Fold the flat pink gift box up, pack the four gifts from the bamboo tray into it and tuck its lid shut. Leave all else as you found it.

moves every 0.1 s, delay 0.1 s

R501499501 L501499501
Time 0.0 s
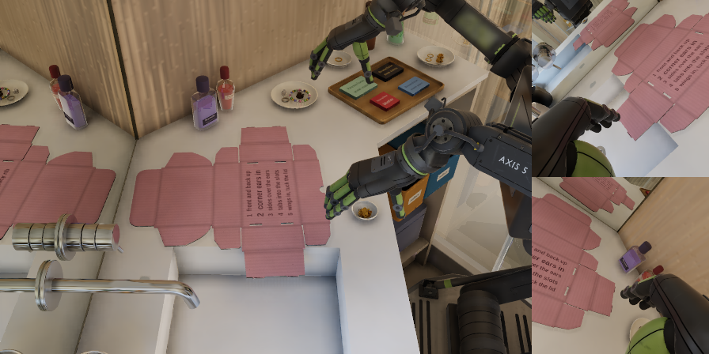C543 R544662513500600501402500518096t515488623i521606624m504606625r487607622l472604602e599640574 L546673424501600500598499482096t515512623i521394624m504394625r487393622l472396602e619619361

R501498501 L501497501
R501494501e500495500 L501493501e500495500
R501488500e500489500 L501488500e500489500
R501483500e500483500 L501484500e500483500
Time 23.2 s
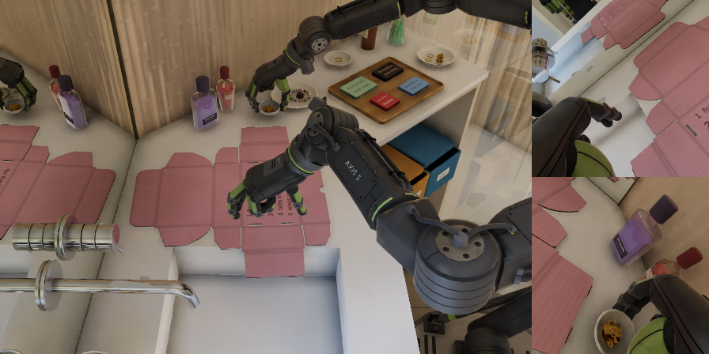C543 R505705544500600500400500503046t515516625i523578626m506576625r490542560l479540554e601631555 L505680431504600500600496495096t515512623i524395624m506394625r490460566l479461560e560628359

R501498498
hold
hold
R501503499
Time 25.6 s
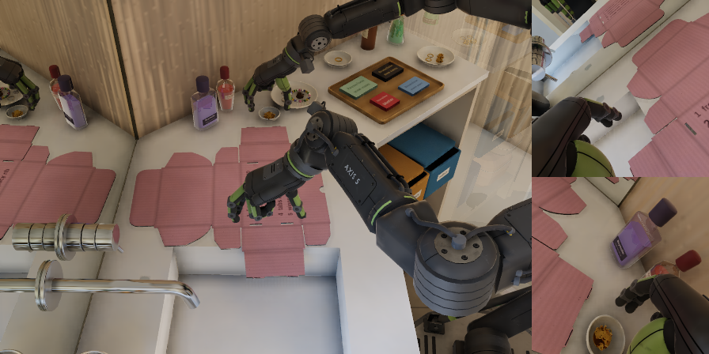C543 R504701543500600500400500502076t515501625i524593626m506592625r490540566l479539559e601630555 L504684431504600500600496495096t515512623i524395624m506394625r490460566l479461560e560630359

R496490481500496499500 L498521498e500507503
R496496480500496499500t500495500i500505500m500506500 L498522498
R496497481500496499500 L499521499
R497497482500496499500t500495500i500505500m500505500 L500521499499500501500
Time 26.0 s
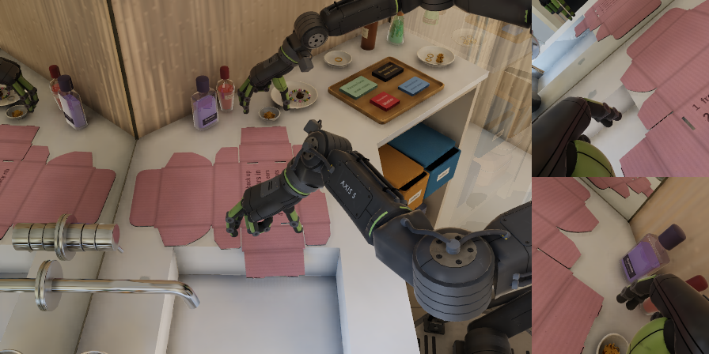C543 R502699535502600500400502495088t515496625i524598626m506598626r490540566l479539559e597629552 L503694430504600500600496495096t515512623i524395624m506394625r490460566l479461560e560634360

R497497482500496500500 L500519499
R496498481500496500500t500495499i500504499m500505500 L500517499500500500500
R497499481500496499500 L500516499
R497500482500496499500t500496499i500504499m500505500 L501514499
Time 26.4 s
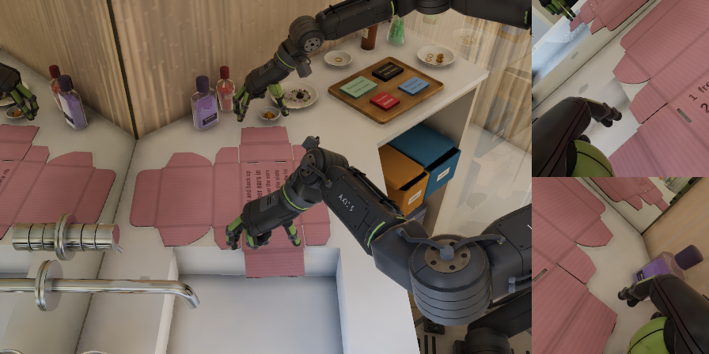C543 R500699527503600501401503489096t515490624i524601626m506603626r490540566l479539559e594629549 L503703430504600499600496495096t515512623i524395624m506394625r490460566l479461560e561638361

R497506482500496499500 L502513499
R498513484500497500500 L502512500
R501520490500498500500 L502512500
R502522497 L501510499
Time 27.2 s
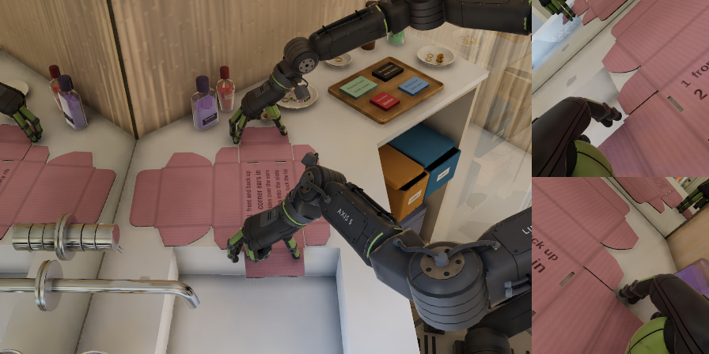C543 R499708521504600501401504484096t515488623i524606624m506606626r490540566l479539559e591635543 L503710430504600499600496495096t515512623i524395624m506394625r490460566l479461560e562642362

hold
hold
R501498500
R501498501
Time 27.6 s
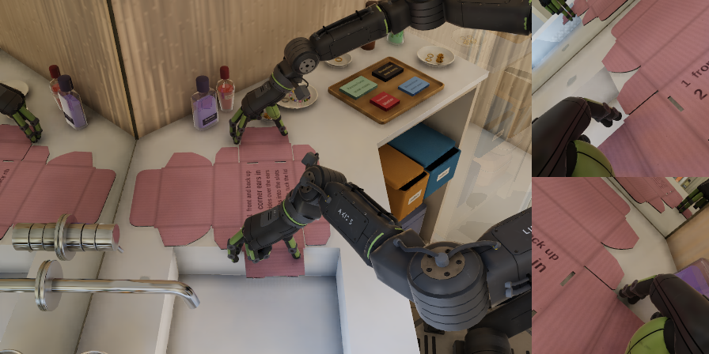C543 R499708521504600501401504484096t515488623i524606624m506606626r490540566l479539559e591635543 L503710430504600499600496495096t515512623i524395624m506394625r490460566l479461560e562642362

R502498500e498497498
hold
L501499499
hold
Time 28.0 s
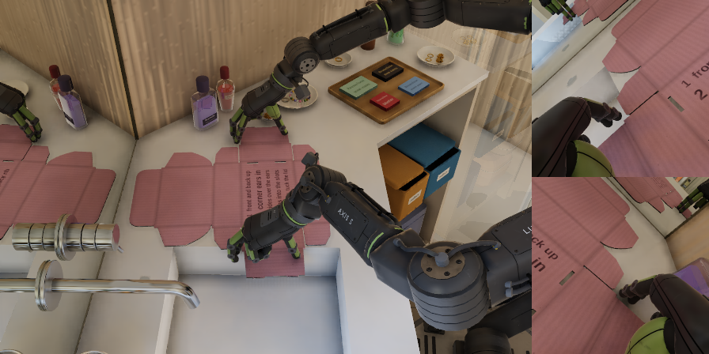C543 R499708521504600501401504484096t515488623i524606624m506606626r490540566l479539559e591634544 L503710430504600499600496495096t515512623i524395624m506394625r490460566l479461560e562642362

R502499499 L503499500
R505499497 L507499500
R510500495 L511499500
R514499495 L514500499
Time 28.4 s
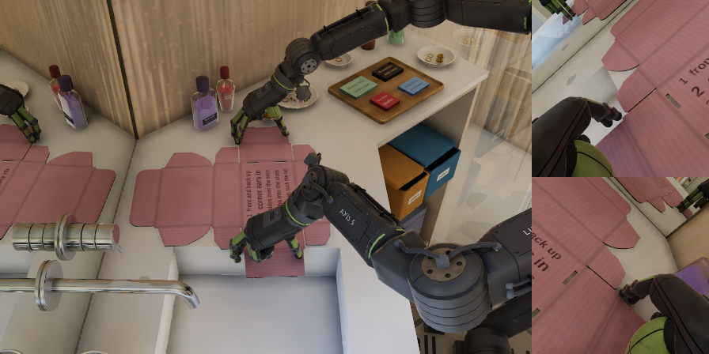C543 R501709520504600501401504484096t515488623i524606624m506606626r490540566l479539559e592634545 L506710430504600500600496495096t515512623i524394624m506394625r490460566l479461560e562643361

R520500495500501500500 L517500498500501500500
R525500495500502500500 L520500497500502500500
R527500496 L521501496
R527500496500501500500 L522501496500502500500
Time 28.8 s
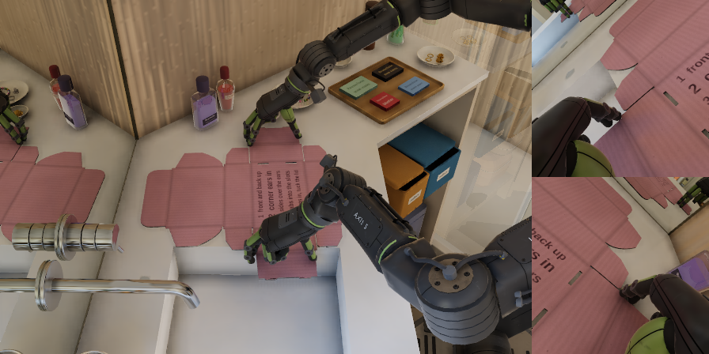C543 R511709518503600501401503486096t515488623i524606624m506607625r490540566l479539559e598632552 L514711429503600500600497493096t515512623i524394624m506394625r490460566l479461560e564643357

R527500496500502499500 L521501496
R528501496500502499500m501499500 L521500495500502500500
R527501496 L522500495
R527500496500502499500 L522500496500502500500
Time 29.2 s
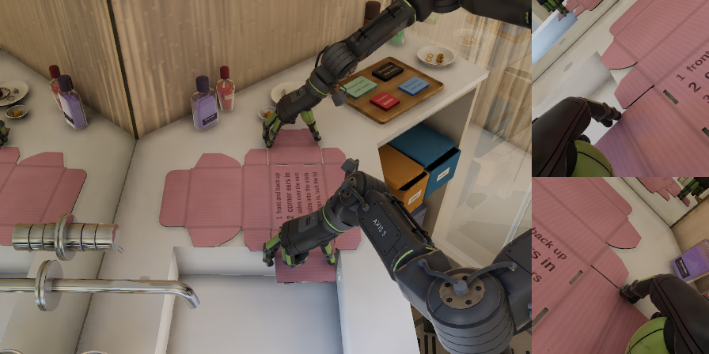C543 R522709517503600500401503489096t515488623i524607624m506607625r490540566l479539559e605632558 L523711427503600500599497490096t515512623i524394624m506394625r490460566l479461560e567644352

R528500496m500498500 L521500496499502500500
R529501495500501499500 L523501496499502499500
R529501495500502499500m501495501 L524501496500502499500i499505502m500505501
R529500495 L526502496500502499500m500513503
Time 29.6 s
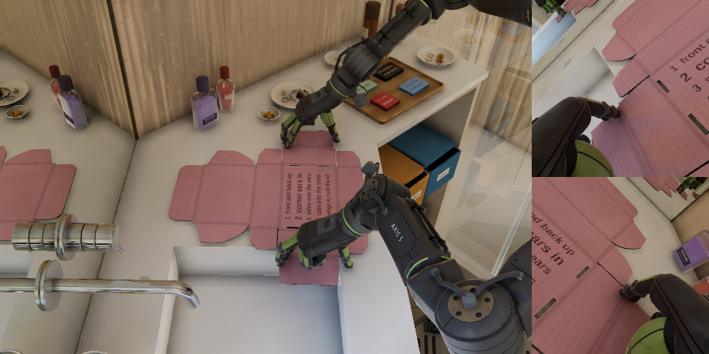C543 R533709515503600500400503492096t515488623i524606624m505610624r490540566l479539559e613632563 L531711426502600500599498487096t515512623i524390623m507379622r490460566l479461560e569645348

R529500494500501499500m502493501 L527502495i499507502m500519504
R529500495m501494501 L525502494499502499500m500517503
R524500496500501499500 L521502495499502498500i500502500m500518502
R518501497 L515502496i500499500m500515502
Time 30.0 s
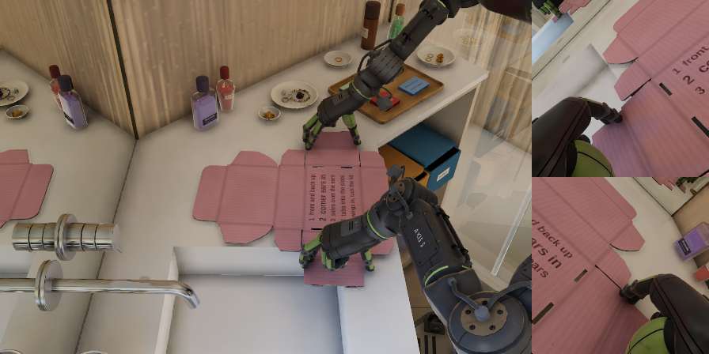C543 R545708513503600500400503494096t515488623i524606624m507605625r490540566l479539559e619633566 L541710424502600500599498485096t515512623i523399625m506393625r490460566l479461560e572646345

R511501498m500498500 L510503498i501498499m500512501
Rt501500500m500499501 Li500499500m500511502
L503503499i500501500
Li500503501m500510502
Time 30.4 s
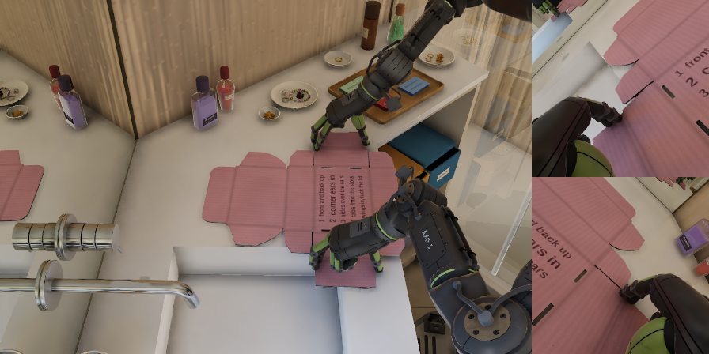C543 R548708513503600500400503494096t515488623i524606624m507605625r490540566l479539559e621633567 L543710424502600499599498485096t515513623i523398625m506394625r490460566l479461560e573647344

Li500503501
R499501502501501499500m500499500 L499503499500501497500i500504501
R496501505501503498500m499499500 L492502500500503496500t500498500
R496501506 L493502500t500498501
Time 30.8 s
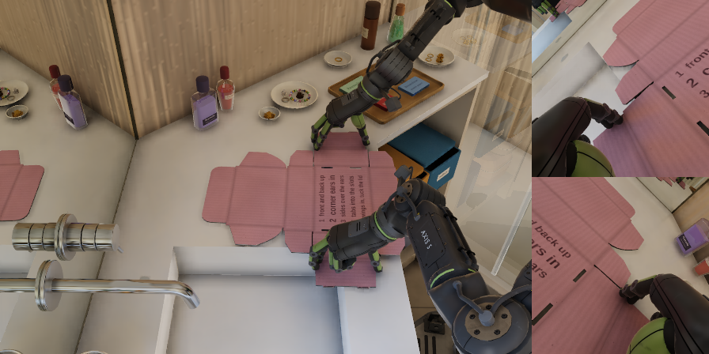C543 R547708513504600501400504496096t516487623i524606624m508605625r490540566l479539559e620633567 L541710424503600500598497483096t515514623i523403626m506399626r490460566l479461560e572646344

R500501504m498501500 L501503499i501501501m501504501
R503500501 L508502499499499498500m501500500
R503500500500499500500t499502500 L510501498499498498500i501499500m501499500
R503500500t499502500 L509501498i500497499m501500500
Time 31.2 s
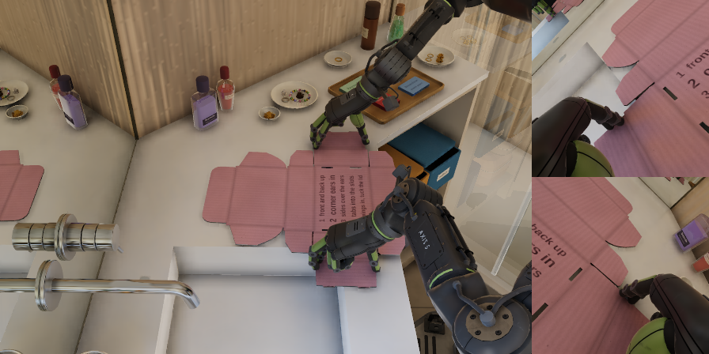C543 R548708514504600501400504496096t516487623i524606624m506606625r490540566l479539559e621633567 L542709424504600499599496483096t515511623i524403627m507398626r490460566l479461560e573646344

Li500496498
Rt499501500 Lt500501500i500494498m500499500
Li500493498
Rt500499501 Li500492497m499499500
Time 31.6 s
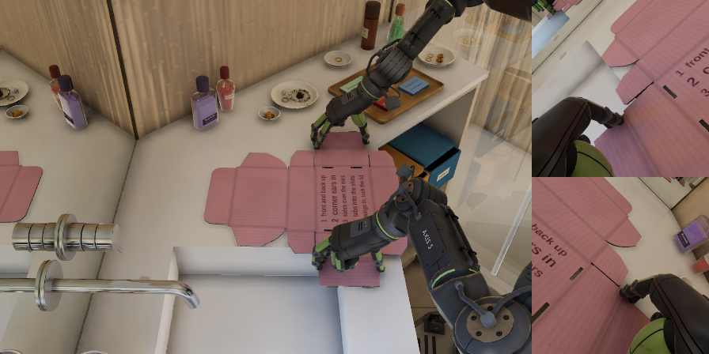C543 R548708514504600501400504496096t515489623i524606624m506607625r490540566l479539559e621633567 L544709423504600499599496484096t515512623i524400626m507396626r490460566l479461560e573646344

Li500492497
R499490499500499499500i500499500m499498501 L500492500i500494497
R497476498500498499500t500502501i500498501m499497501 L499478501t500498501i500496499m499502500
R494474492500493500500m500498500 L503476505501500502500i500498500
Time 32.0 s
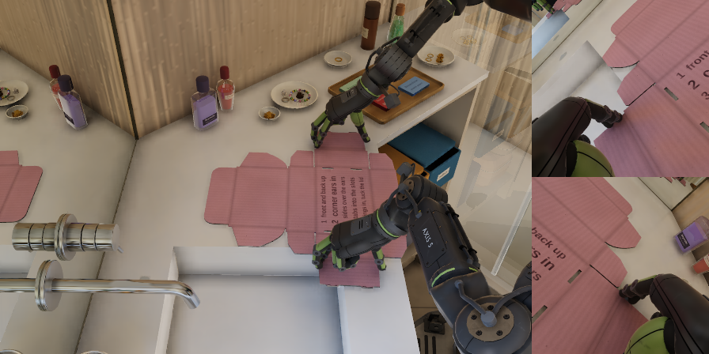C543 R547704514505600501400505494096t515488623i524605624m505605626r490540566l479539559e621631567 L543705424505600499599495484096t515512623i523396625m506396626r490460566l479461560e572644344

R492484484500486501500 L510484510502501505500i500502501
R490493480499482501500 L514492513501502507500t500495501m500501500
R489497479499481500500t500501501i500499501m501499500 L515496514501502507500t500497501i500501501
R489498480500482500500 L516499514502502507500t500495501i500504500m500504500e496508512
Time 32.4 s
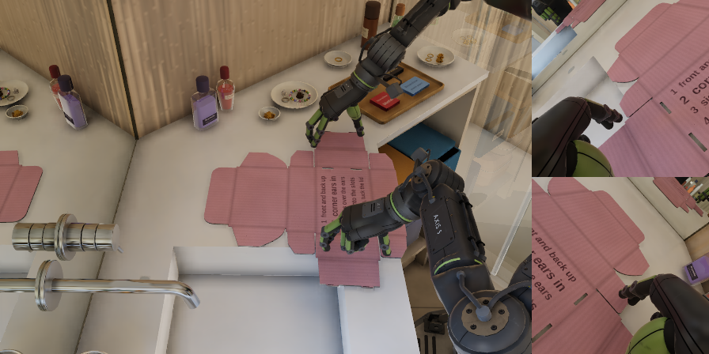C543 R543700506504600501405504470096t515489623i524604625m506604625r490540566l479539559e616629565 L548701429496600501598504481095t515508624i523397625m506397626r490460566l479461560e571647347

R490498480500482501500i500498501m500498500e483495491 L515499513502502507500t500496500i500504500
R490498479499481501500t500502501e482494490 L516498513501502507500i500502500m500504500
R490498479499481501500t500502501m500498500 L516499513501502507500t500497500i501500499m500504500
R491499480499482500500t500505501 L516499514502502506500t500496500i501502498m500504500
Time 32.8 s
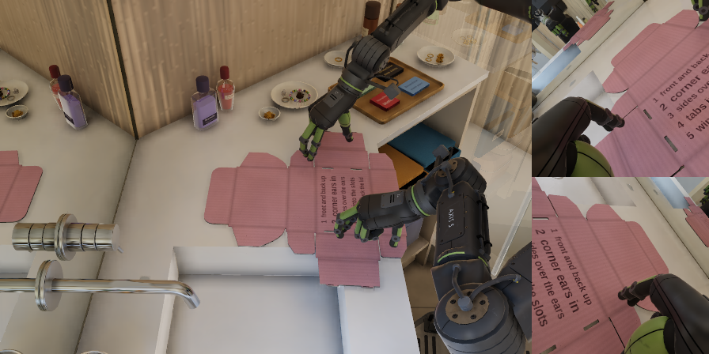C543 R538700497503600501417503444096t515492624i524602626m506602625r490540566l479539559e608627561 L554701435485599504597515479085t515503624i523406628m506402626r490460566l479461560e569651353

R490498480499482500500t500501500 L516499514502502506500t500495500i501495499m500504500
R490499480500482501500t500501500m500499500 L516499514502502507500i500490498m500504500
R490499480500481501500t500499500 L515499513501502507500t500496500m500505500
R491499480499481500500t500502500m500499500 L515499513501502507500t500496500m500505500
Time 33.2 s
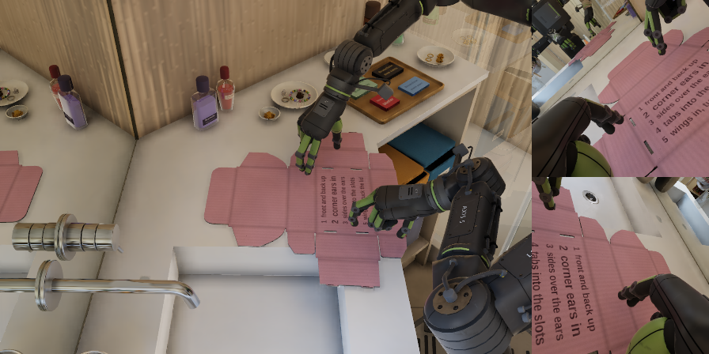C543 R533700489502600501436502424093t515494625i524602626m506601625r490540566l479539559e601628555 L561700442476597508594525476081t515498625i524398626m506407626r490460566l479461560e569657360

R491498480499482501500t500501500m500499500 L516499513502502507500t500496500m500505500
R491499480500482501500t500501500 L516499513502502507500t500496500m500505500e500510520
R491499480500481500500t500505501i500497501m500496500r500501498l500500499 L515499513501501507500t500499500i500499500m500501500
R490499480499481500500t500501500i500496500m500497500r500501500l500499500 L515499514501502507500t500488500i500506502m500506499r500500498l500500499
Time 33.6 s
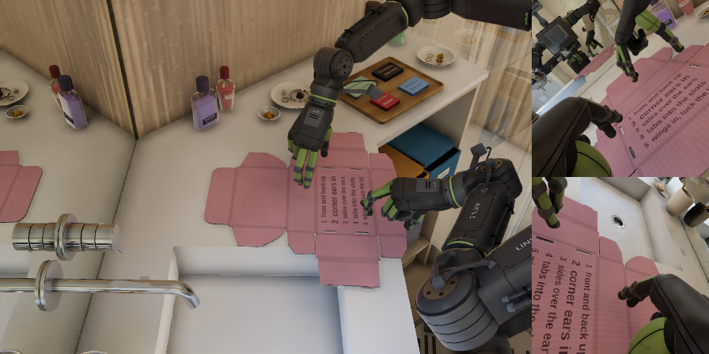C543 R528699480502600501459502409090t515496625i524602626m506599625r490540566l479539559e593633546 L567700448466593511590536475074t515494625i524397625m506413626r490460566l479461560e569662369

R490499480499482501500t500502500i500497500m500497500 L516499514502502507500t500496500i500505500m501505500r500500499l501500500
R490503480500482501500i500498499r500500501l500500501 L516500513502502507500t500497500i500510500
R491509481500482501500t500499500i500502500 L515501513501502507500t500498500i500508499m500504500r500500501
R494516486500488501500t500505500i500499500m500497500r500500499l500501499 L512508511501501505500i500509499e511516510
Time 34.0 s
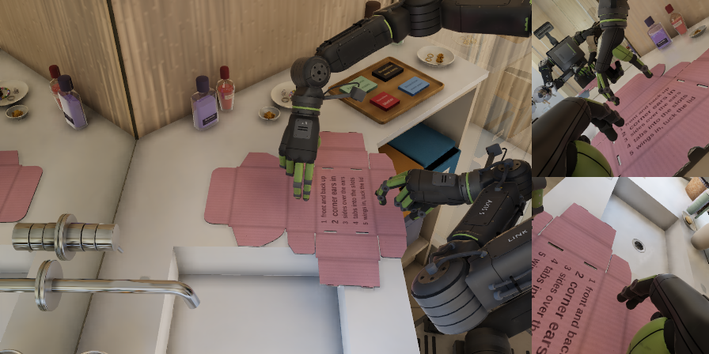C543 R523702472501600500486500401085t515497625i524598626m506597625r490541566l478539560e586638534 L573700454456589514585546473060t515488625i523408626m507418625r490460566l479461560e571668378

R499523494500495501500t500499500i500499500m500499500r500499500l501500500 L507516507501501503500i500510500e517519499
R501518499t500504500i500497500m500498500r500500499l501500499 L504514503501501502500t500502500i500505500e513513495
R501507500500500500500t500497499m500501500 Lt500490499i500503500m500506499r500500499l500500499
Rm500502500r500500501l500500501 L501500500t500499500i500504500m500501500r500499500l499500500
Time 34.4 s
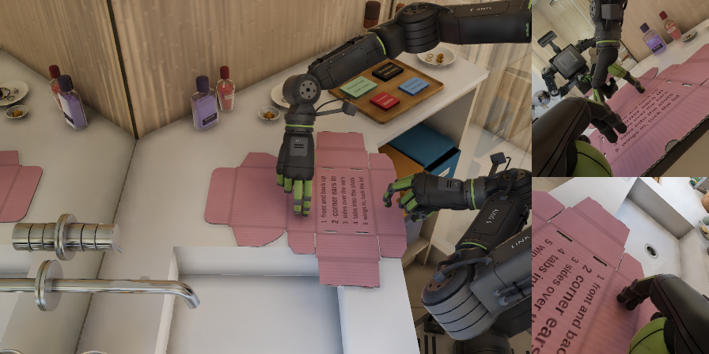C543 R523708470500600500491500400081t515500625i524596626m507595625r490540565l479539559e585642530 L575705456453587516583549473052t515486625i523416626m506421625r490460566l479461560e576673378

Rr500500501l500500501
Li500504500m500497501r500500501
Rm499502500 Ll501500500
Lt500501500
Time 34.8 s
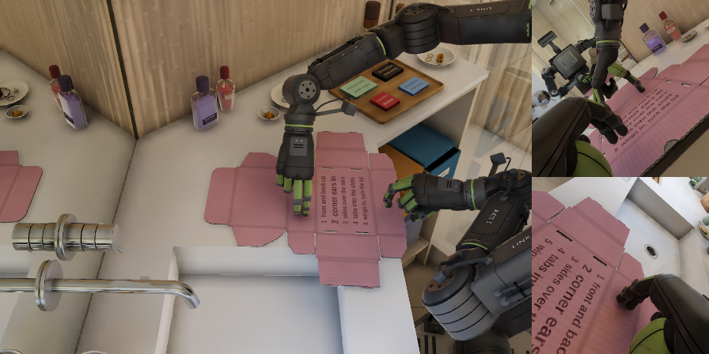C543 R523708470501600500491500400084t515497624i524596626m507595625r490540566l479539560e585642529 L575705456454587516583549473049t515485625i523420626m506421625r490460566l478461560e576673377

Rm499503500 L500499499
hold
Rm500502501 L500499500
Rm500502501
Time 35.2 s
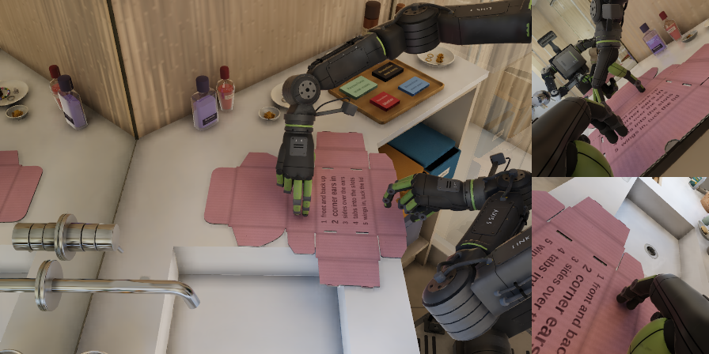C543 R523709470501600500491500400085t515497624i524596626m506596625r490540566l479539560e585642529 L574705456454587516583549473050t515485625i523421626m506421626r490460567l479461560e576673377

hold
R501501500
R501504500
R502506500
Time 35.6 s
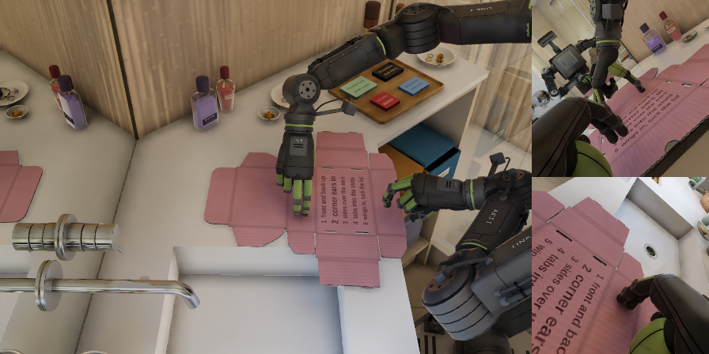C543 R523709470500600499491499400085t515497624i524596626m506596625r490540566l479539560e585642529 L574705456454587516583549473050t515485625i523421626m506421626r490460567l479461560e576673377

R502508500
R502508500
hold
Rm500504501
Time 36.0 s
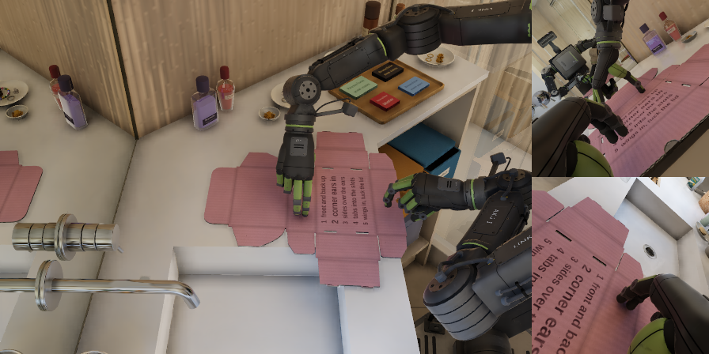C543 R523709470500600499491499400085t515496624i524596626m506595625r490540566l479539560e585643529 L575705456454587516583549473050t515485625i523421626m506421626r490460567l479461560e576673377

R502508501t500502501
hold
R502509501 L500502500
R502510501 L498510502e508508497
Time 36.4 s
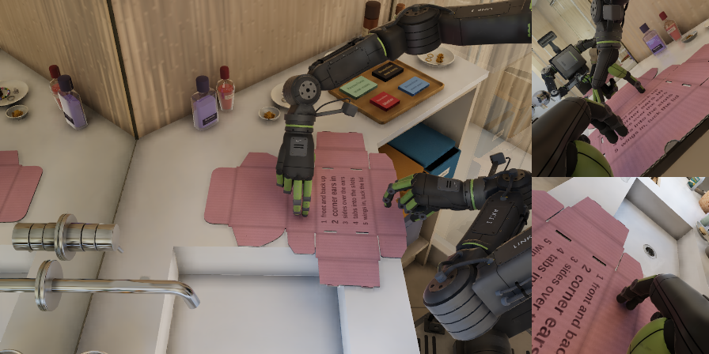C543 R523709470500600499491499400085t515496625i524596626m507595625r490540566l479539560e585643529 L574705456454587516583549473050t515485625i523421626m506421626r490460567l479461560e576673377

R502511501t499502500 L495516503e513512494
Rm499505501 L491514503e508506496
Rm499505502 L487509502e500498498
Rt499503501m499505502 L485504501500500500500
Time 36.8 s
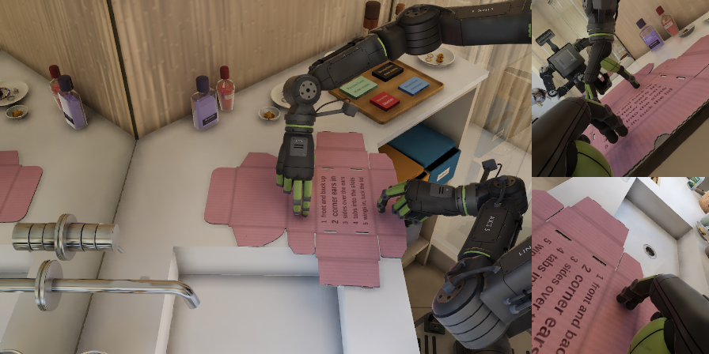C543 R523709470500600499491499400085t515496624i524596626m507595625r490540566l479539560e585643529 L571711458453587516583549473050t515485625i523421626m506421626r490460567l479461560e579676375

Rm499506502 L486497501
Rm498506502 L491486500
R502511501t499502500i500501499 L493476500500500499500
Rt500504500i500499500m499500500r500500499l500500499 L491466500499500496500e487487502
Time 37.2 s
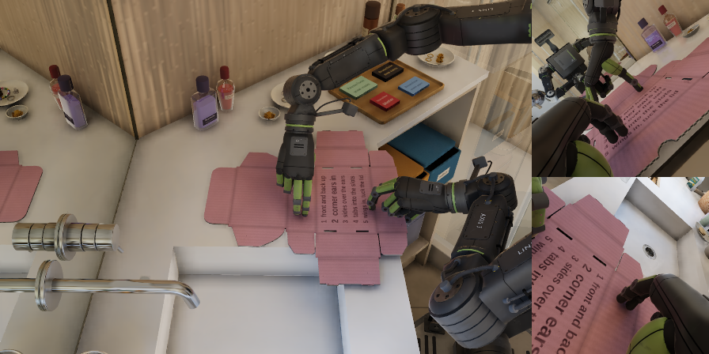C543 R523709470499600498491498400084t515497625i524596626m506595626r490540566l479539560e585643529 L567706458454588516583548473053t516489625i523421626m506421626r490460567l479461560e577673374

Rt500508501i500497501m500497500r500500497l500500497 L486459500498500494500t499496500e483482503
Ri500497501 L481457501498500494500t499494500e483480503
Rt500507501m500498500r500500497 L478459501498500495500e483478503
Rt500506501i500499500r500500497l501501498 L474461501499500495500t499492500e484477500
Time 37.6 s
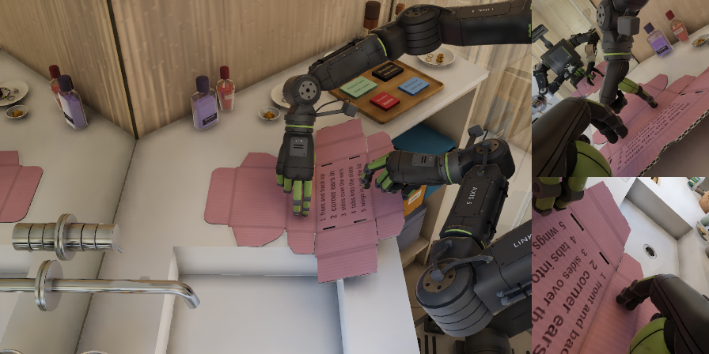C543 R522709470500600499491499400084t515496624i524595626m506595625r490540563l479539557e585643529 L560689459462592513587540471054t515490625i523421626m506421626r490460567l479461560e570665376

Rm500499501l501501498 L471464501499500495500t499492499e485477499
Rr500500497l500500498 L470469501498500496500e487478499
Rt500505501r500501498l500500498 L477478501499500497500t500494499e491484500
Rl500500499 L497495500500500500500
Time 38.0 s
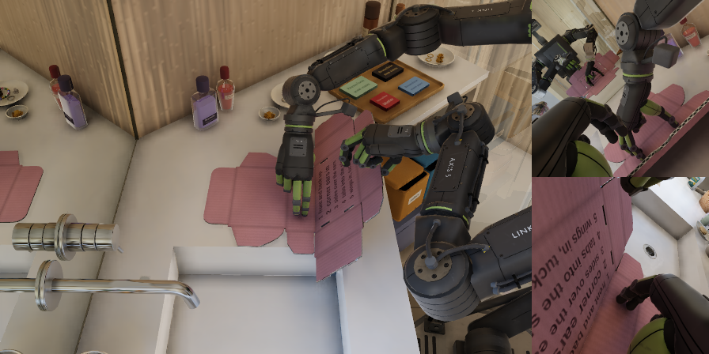C543 R522709470500600499491499400084t515496624i524595626m507595625r490541560l479540555e585643529 L549677460468594511589534470048t515484624i523421626m506421626r490460567l479461560e564656375

Rt500505501i499500500m500500501r499501500 L515512499501500503500
Rl500500501 L524521498502500504500t500498500
Rr500500501 L524524498501500504500
Rt500506501m500499501 L521524499501500504500t500500501
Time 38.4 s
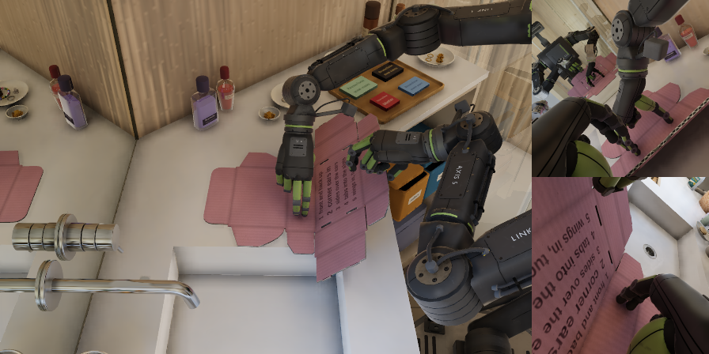C543 R522709470500600499491499400084t515496625i524595626m506595625r490541560l478540555e585643529 L557684459463592512587539471047t515482624i523421626m506421626r490460567l479461560e568663376

Ri500499500 L515520499e508511501
Rr500500499l500500499 L508511499500500501500t500501501e503504501
Lt500501500
Lt500501500
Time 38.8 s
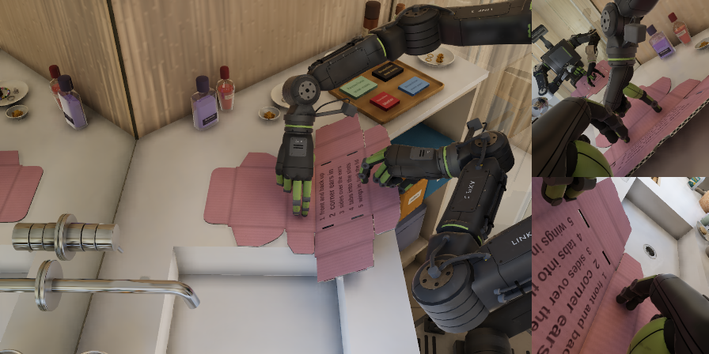C543 R522709470500600499491499400084t516496625i524595626m507595625r490541560l478540554e585643529 L561690459461591513586541471048t515484625i523421626m506421626r490460567l479461560e570666376

hold
Lt500501500
hold
Rt500505501
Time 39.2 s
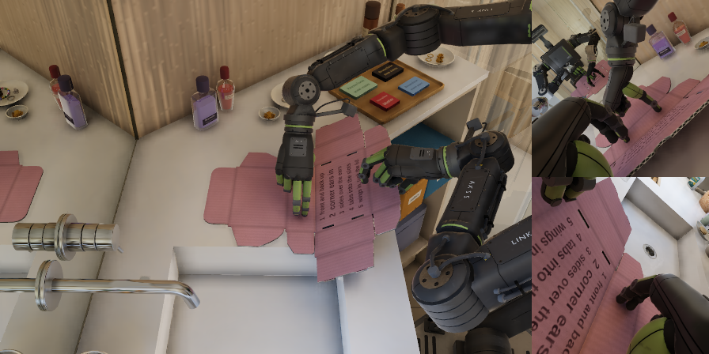C543 R522709470500600499491499400084t516496625i524595626m507595625r490541560l478540554e585643529 L561690459461591513586541471050t515485625i523421626m506421626r490460567l479461560e570666376

L499500500
Rr500500501l501500501
Lt501500499
hold
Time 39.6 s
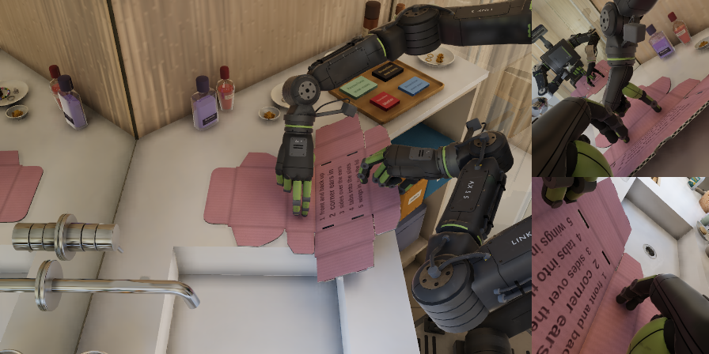C543 R522709470500600499491499400084t515496625i524595626m507595625r490541560l479540555e585643529 L561690459461591513586541471050t515486625i523421626m506421626r490460567l479461560e570666376

Rt500506501r500501500
R503500501t500505501 L501500500
R502484501t500503500i500501500m500501501r500500502l500500502 L503501500500499501500
R508472506t500498499i500503499m500502500l500499504 L506505499501499502500
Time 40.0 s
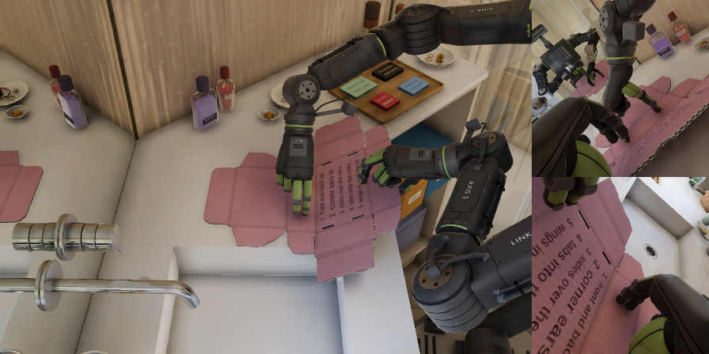C543 R522707470501600500491500400080t515500625i524595626m506594625r490542561l479540555e585641530 L561690459461591513587541472050t516486624i523421626m506421626r490460567l479461560e570666376

R519467513501500500500i500502499l500499504e510479528 L509510499501500503500t499500501
R532476522r499500502 L511517499501500504500
R539489529501499500500t499500500 L511522500501500504500
R537504529m500499500r500500502 L509525500501500503500
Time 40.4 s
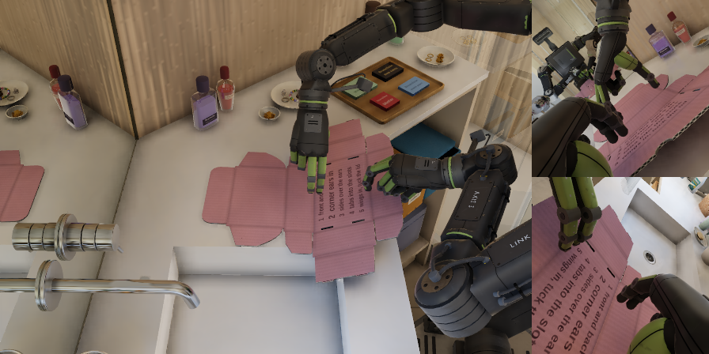C543 R534697479500600501491501400085t515497624i524596625m506597625r490541564l479539559e593635546 L565697458456589514584546473051t515486625i523421626m506421626r490460567l479461560e574670376

R530514523t500501500r500500502 L507526499501500503500e507508498
R519522513 L505526498
R507526504r500499501 L504525499501500502500
R501519500r500499501e499507496 L503517498
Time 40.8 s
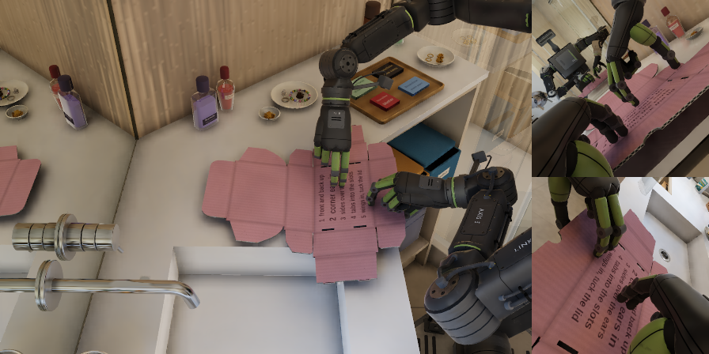C543 R543706486501600501491501400084t515498624i524596625m506596625r490541566l479539559e600639552 L567709459453587515583550473051t515486625i523421626m506421626r490460567l479461560e578674375

R501507499
L501500499
hold
hold
